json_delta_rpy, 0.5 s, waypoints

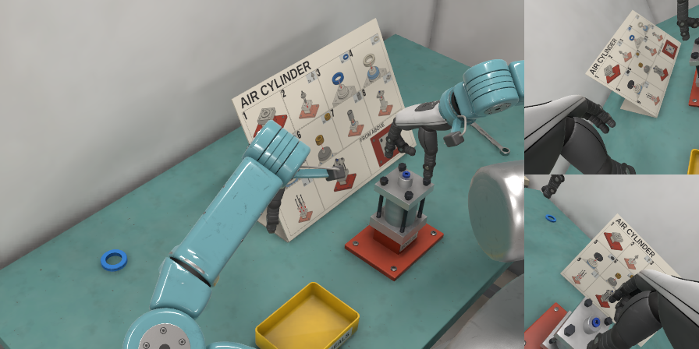R 515 -100 208, 0 0 -100, 97 24 0, 47, tips 15 8 127, 17 88 128, 5 52 106. L 526 191 231, 0 0 -100, -96 28 0, 63, tips 15 -8 125, 21 -86 126, 4 -86 126. Base. Camera -159 617 1005, 64 -40 -66, -52 -85 0

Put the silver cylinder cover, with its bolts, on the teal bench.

{"right": {"position": {"x": 0.3, "y": 0.0, "z": 0.2}, "grip": 1.00, "thumb": {"thumb_x": 0.0, "thumb_y": -20.1, "thumb_z": -3.8}, "index": {"index_x": 7.1, "index_y": 17.6, "index_z": -3.8}, "middle": {"middle_x": 1.7, "middle_y": 54.7, "middle_z": 19.2}}, "left": {"thumb": {"thumb_x": 0.1, "thumb_y": 0.4, "thumb_z": 0.0}, "index": {"index_x": 0.0, "index_y": -0.2, "index_z": 0.0}, "middle": {"middle_x": -0.1, "middle_y": 1.0, "middle_z": -0.6}}, "base": {"forward": 0.0, "left": 0.1, "turn_left": 0.0}}
